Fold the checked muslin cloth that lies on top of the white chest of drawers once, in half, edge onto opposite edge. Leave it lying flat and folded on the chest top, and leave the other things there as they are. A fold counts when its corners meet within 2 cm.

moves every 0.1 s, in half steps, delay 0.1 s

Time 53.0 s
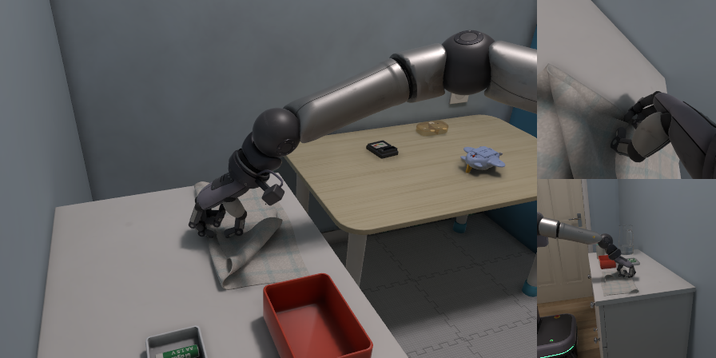C530 R481615401505600500400505506007t514526590i515553592m505537563r492534556e573549418

hold
hold
R502498500501500508500
R504498501503502521500
R504498499502502527500
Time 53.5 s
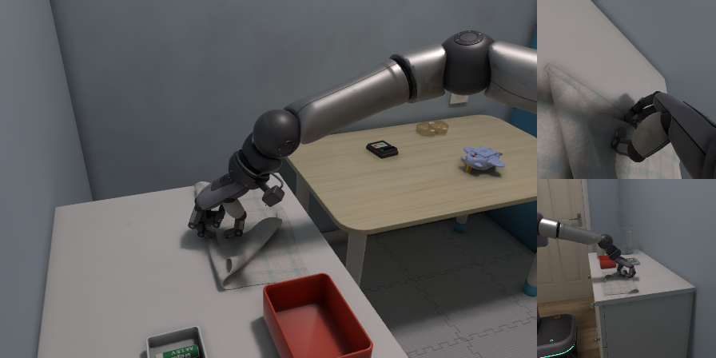C530 R481615401503600500400503506007t514526590i515553592m505537563r492534556e573549418

R505500497501500520500
R503502496
R502504498
R502506498
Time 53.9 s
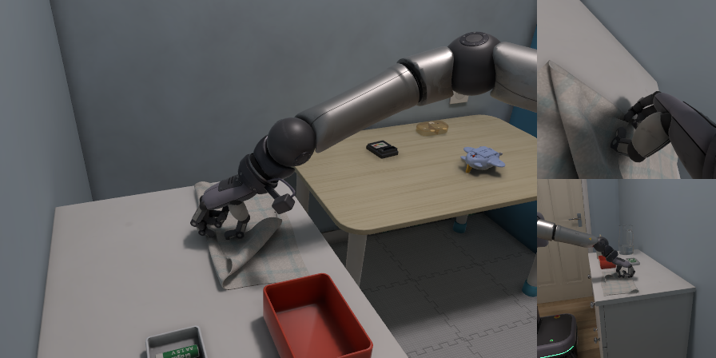C530 R481616401492600500401492506007t514526590i515553592m505537563r492534556e576550421

R502506498
hold
R500498498
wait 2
Rt500500501
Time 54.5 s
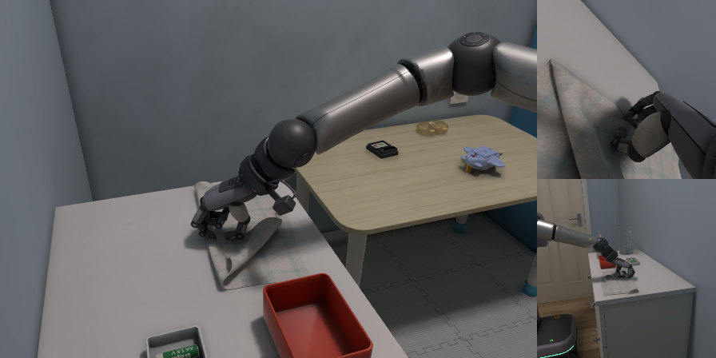C530 R481616401492600500401492506006t514526590i515553592m505537563r492534556e576550421

hold
Rt501500501
Rt501504501i501495500
hold
Rt500504500i501495500
Ri501494500
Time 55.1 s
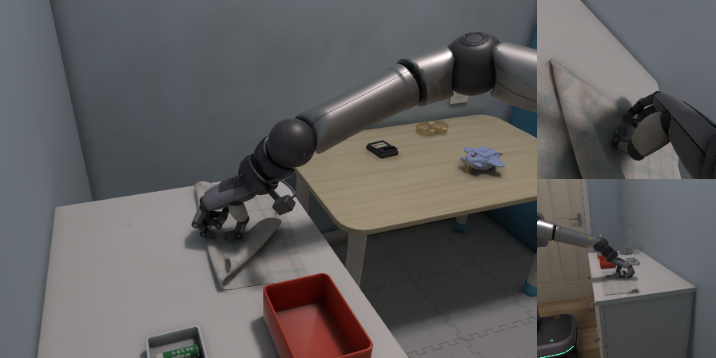C530 R481616401492600500400492506002t515529591i515550592m505537563r492534556e576550421

Rt499503500
Rt500503500i500494499
Rt500504500i500495499
Rt500504500i500495498
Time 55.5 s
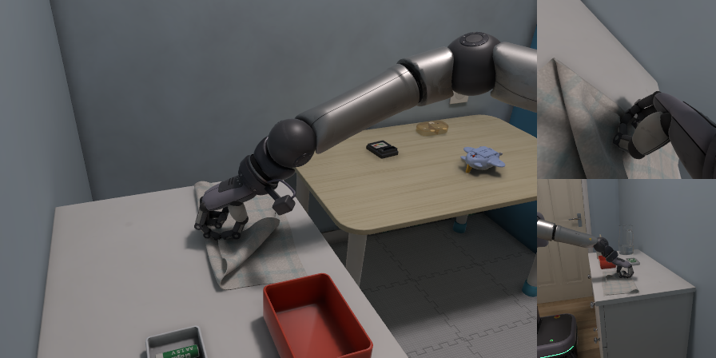C530 R481616401492600500401492506000t514531591i516545593m505537563r492534556e576550421

Rt500505500i501495498
Rt500502499i501497498m500500499
Rt500504497i501494496m500500497r500500498
Rt500505497
Rm500500497r500500497
Rm500500497
R502498498r500500498
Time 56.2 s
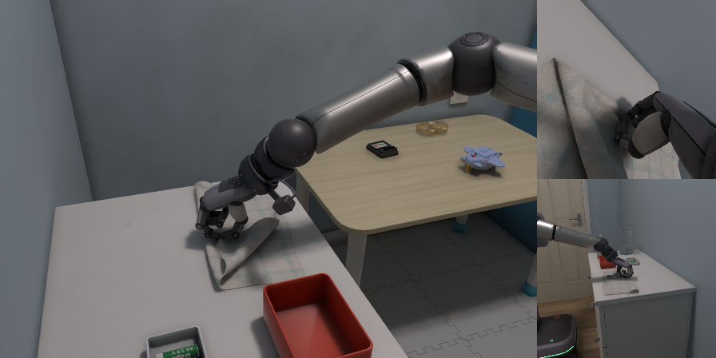C530 R481616401492600500401492506000t514533591i516543592m505537559r492534553e576550421

R502490498m500500497r500500498
R505480497r500500498
R509466495m500500497r500500498
R511458492r500501498
R511466494m500501498
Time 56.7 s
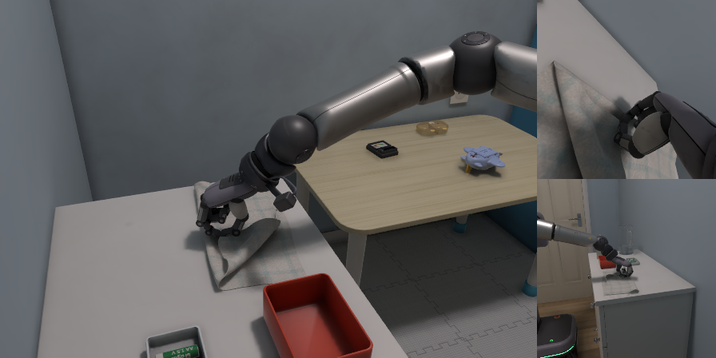C530 R482614400492600500400492506000t515533591i516543592m505537556r492534551e577550421

R507478495
Rr500501499
hold
hold
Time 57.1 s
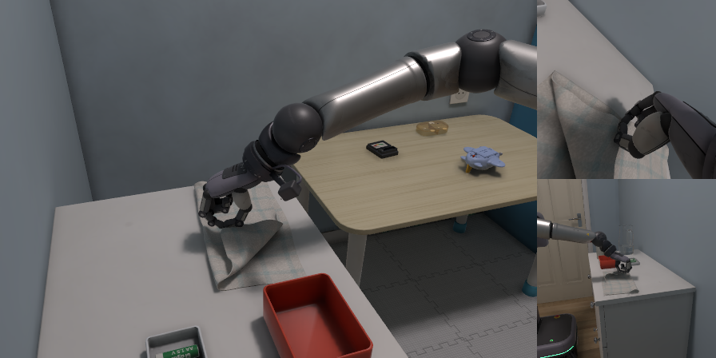C530 R483610400492600501401492506000t515533591i516543592m505538554r492535549e579550423

R509482493491500503500
R518464487483500505500
R530450477476498508500
R542446468474498508500
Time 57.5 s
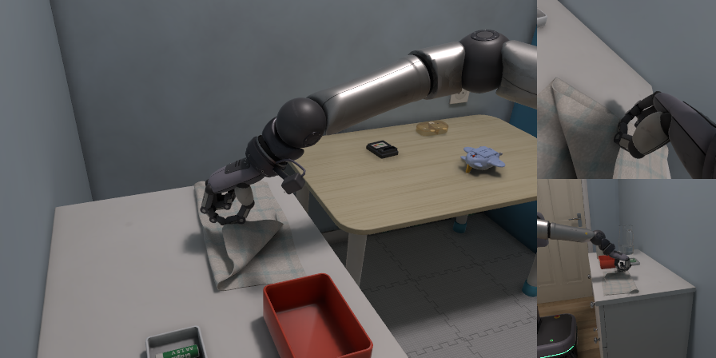C530 R484606399491599495401491507000t515533591i516543592m505538554r492535548e581550424

R554450458474496510500
R565460450474496510500
R576478444474496510500
R581496438474496510500
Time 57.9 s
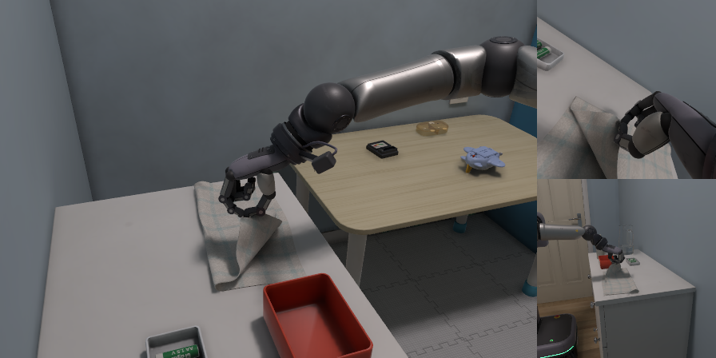C530 R493599392485597481401486506000t515533591i516543592m505538554r492535548e590553429

R579520440474496510500
R574538445474496510500t501505497
R560552453480496511500
R549560461486498512500
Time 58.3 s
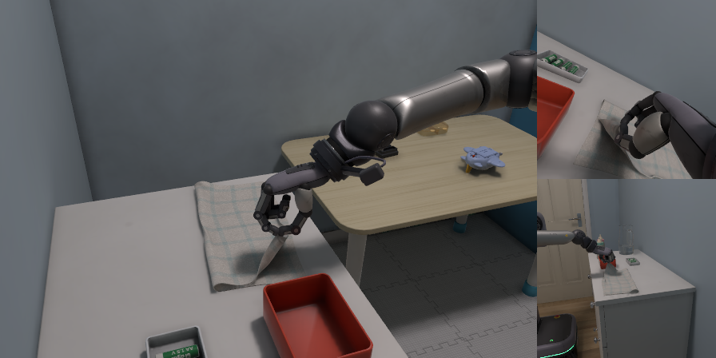C530 R505602382480592467402482507000t514533591i516543592m505538554r492535548e601559432

R535562471492498511500
R526560478496500510500
R514542486499500508500
R508524491
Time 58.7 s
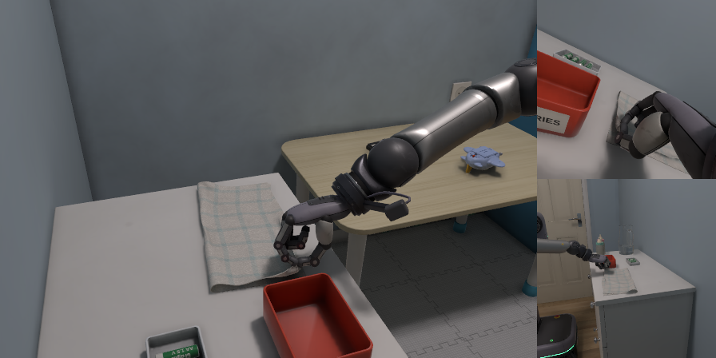C530 R511612378475589463403476507000t514533591i516543592m505538554r492535548e606563432

hold
hold
hold
hold
R500498500500500488500t501503498i501497498m500499501
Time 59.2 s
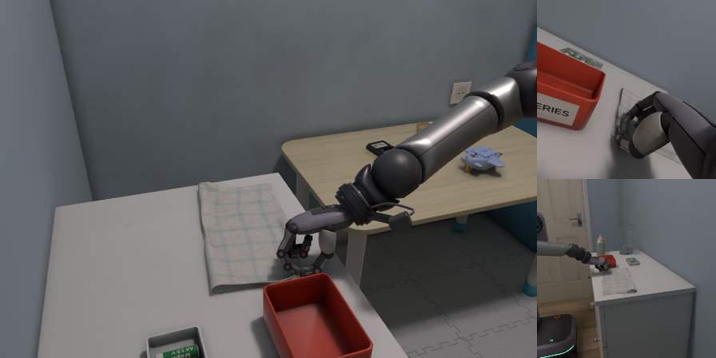C530 R511614377474589463404474507000t514533591i516543592m505538554r492535548e607564432

R502498498500500478500t501497499i500505499m500498503r500499503
R503500496499498469500t500490501i498513500m500498505r500499505
R503504494499498469500t500487501i498516500m500500508
R505506495497498469500m500500505r500499505
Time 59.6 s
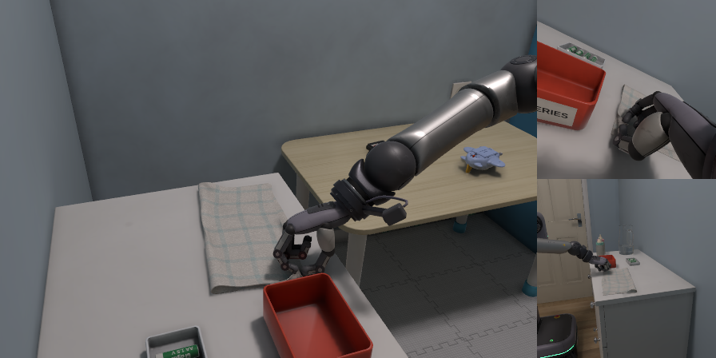C530 R512614377484591462401486507003t514528591i515550591m505536558r492534552e604562432

R507506493497500469500i499506500m500501503
R507506495497500467500t500498499
R507502493499500469500
R514498498500500478500
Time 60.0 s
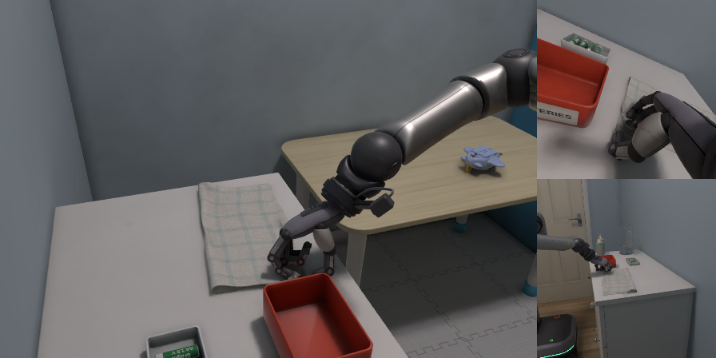C530 R513615377500592461400503507015t514520591i514559591m505536562r492533556e600559432

R522494500
R527494498
R526496492
R520502491
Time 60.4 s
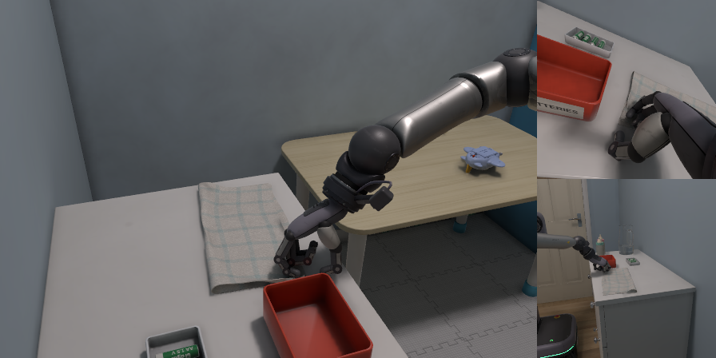C530 R517615377507592461401510507015t514520590i514559591m505537562r492533556e600559432

R511504494
R505504497
R500500500500498500500
R494484509502492500500
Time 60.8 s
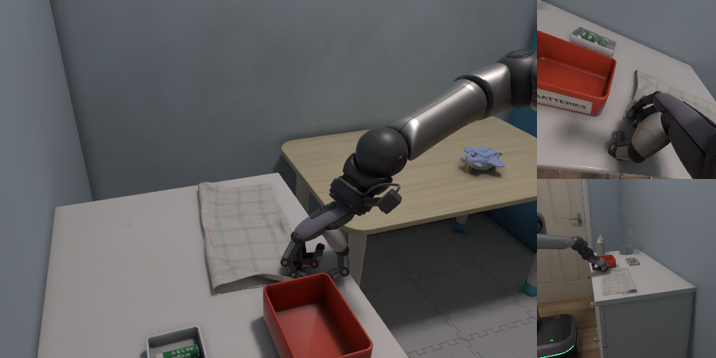C530 R518615376507592461401511507016t514520590i514559591m505537562r492533556e601559432

R489464520504484501500
R479438539506478501500
R473418554506476501500
R469408566506474501500
